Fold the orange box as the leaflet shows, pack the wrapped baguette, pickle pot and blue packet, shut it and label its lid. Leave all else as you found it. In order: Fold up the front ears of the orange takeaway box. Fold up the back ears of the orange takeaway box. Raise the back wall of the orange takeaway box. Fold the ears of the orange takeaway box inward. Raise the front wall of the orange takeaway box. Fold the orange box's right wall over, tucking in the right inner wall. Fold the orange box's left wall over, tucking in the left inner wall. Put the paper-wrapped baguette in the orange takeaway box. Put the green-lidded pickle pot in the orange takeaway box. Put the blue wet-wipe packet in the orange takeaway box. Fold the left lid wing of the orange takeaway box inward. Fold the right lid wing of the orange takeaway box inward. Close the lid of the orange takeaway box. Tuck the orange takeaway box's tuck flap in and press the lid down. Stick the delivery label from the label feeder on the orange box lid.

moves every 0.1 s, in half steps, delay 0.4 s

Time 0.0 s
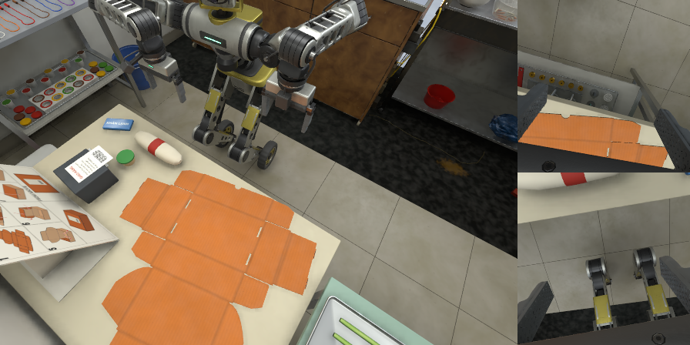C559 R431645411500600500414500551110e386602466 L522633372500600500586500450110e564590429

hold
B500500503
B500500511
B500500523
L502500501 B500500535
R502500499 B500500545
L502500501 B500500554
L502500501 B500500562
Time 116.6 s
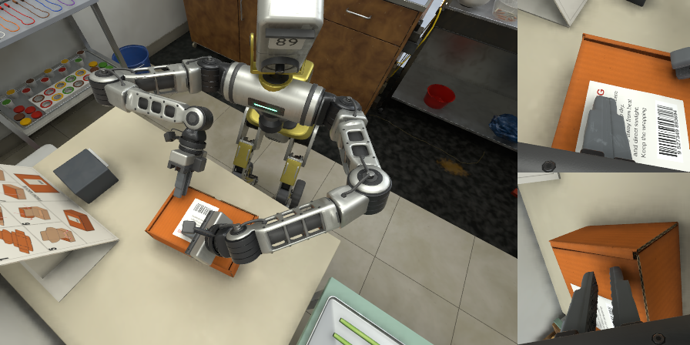C559 R449661328471570434529572563015e399625394 L457661303430563532541500591000e561621312

L518516539
L518514539
L518514539
L518514539e517482507
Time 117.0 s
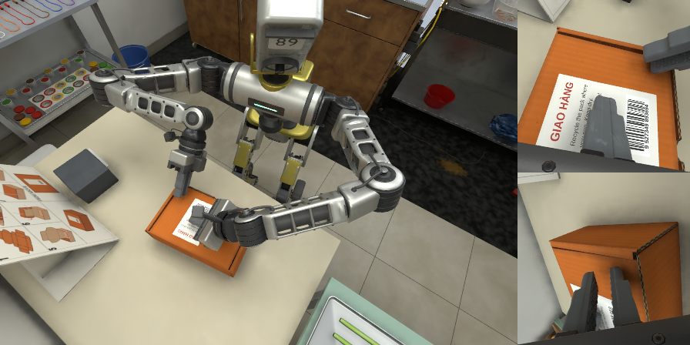C559 R449661328471570434529572563015e399625394 L460661311430563532541500591000e567618313

L516514536
L510514522
hold
L499512502
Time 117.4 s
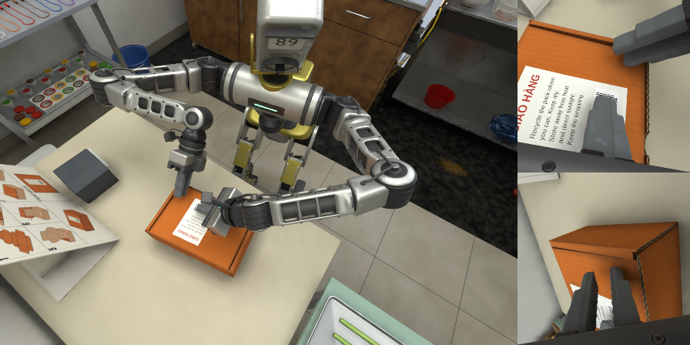C559 R449661328472570434529572563015e399625394 L464662319430563532541500591000e572616314

hold
R491508502504500501505 L502506501501500496510
R484472506 L510472495501500496508
R475436513504502501516 L522434488499500498520
R461416524 L542414477
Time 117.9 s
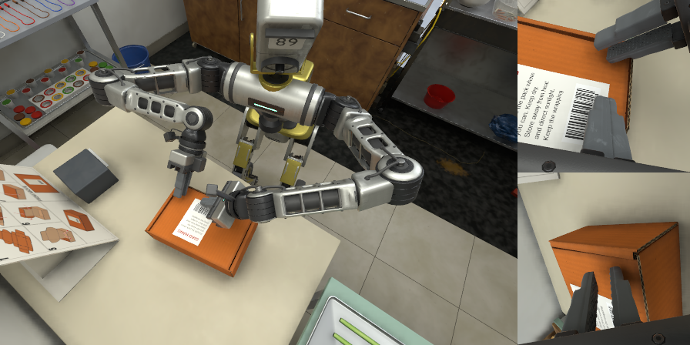C559 R449661328472570434529572563015e399625394 L466662323430564532541500591000e574614315

R447428538502500501528 L562428467500500500537
R442448545 L564442461
R448462547500500500528 L556448458500500500536e539492516
R455468547 L551452457
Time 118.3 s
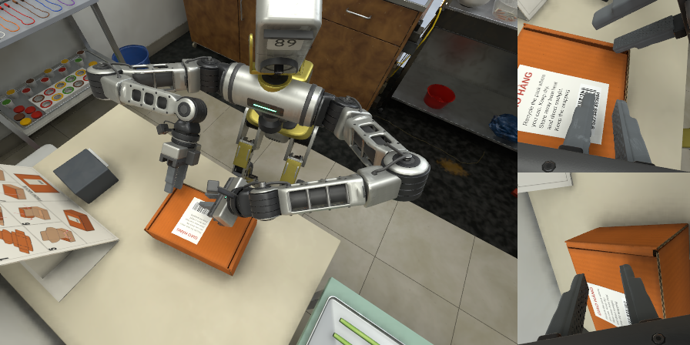C559 R445652330471570435529571564034e398622397 L469653321430564532541500591025e577611316

R458474544 L543460461
R474484525 L526476475
R491496510
hold
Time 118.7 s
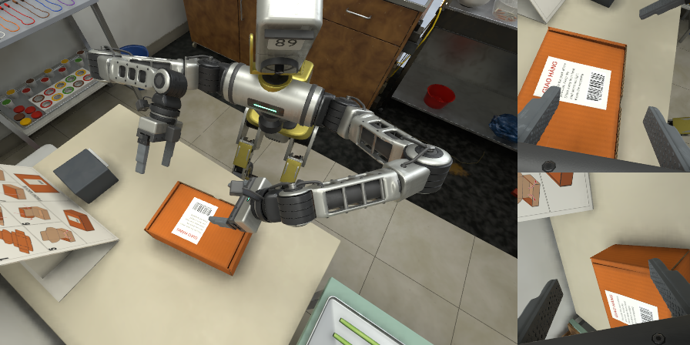C559 R434641339471571436529571565090e393621413 L482640312430564532541500591090e587609319

L500502500
hold
hold
hold
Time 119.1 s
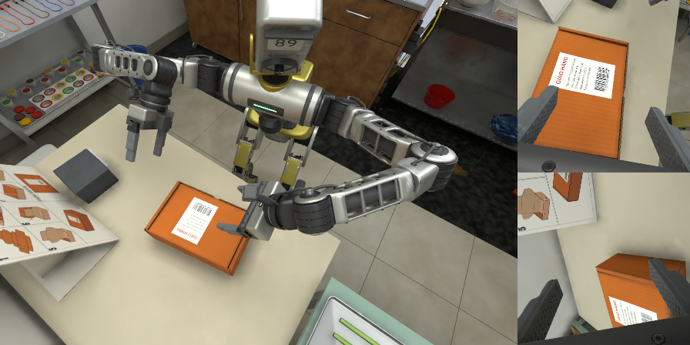C559 R429638344471571436529571564090e391623422 L487636308430564532541500591090e590609320

hold
hold
hold
hold
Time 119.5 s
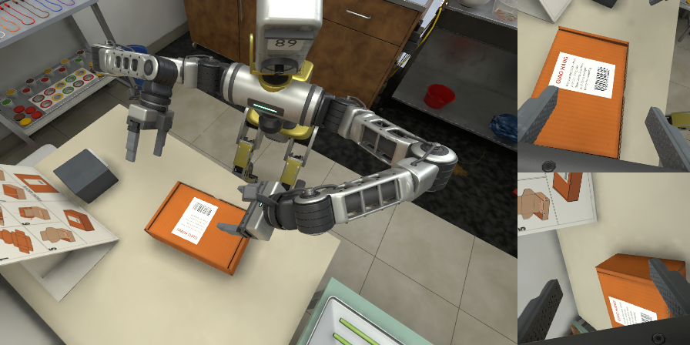C559 R429638344471571436529571564090e391623421 L487636308430564532541500591090e590609320

hold
hold
hold
hold
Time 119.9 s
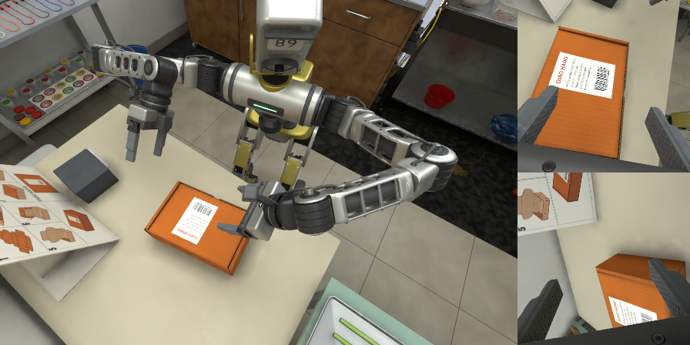C559 R429638344471571436529571564090e391623421 L487636308430564532541500591090e590609320

done
